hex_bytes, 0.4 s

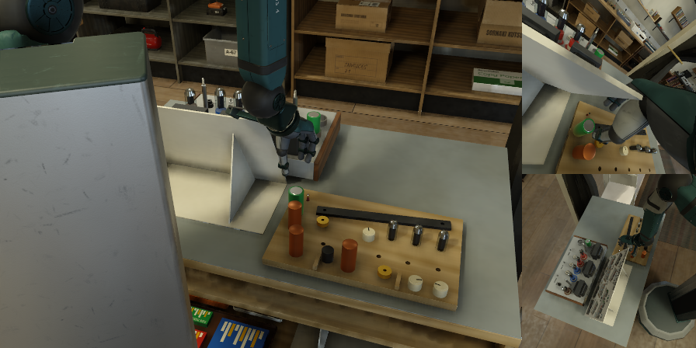R 54 612 883, 0 100 0, 65 0 76, 50, tips 15 14 124, 24 79 126, 6 79 126. Base. Camera 767, -2 59 81, 100 3 0

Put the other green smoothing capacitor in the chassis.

7F47EA9F0800800800797800800800800800800800800800800800800
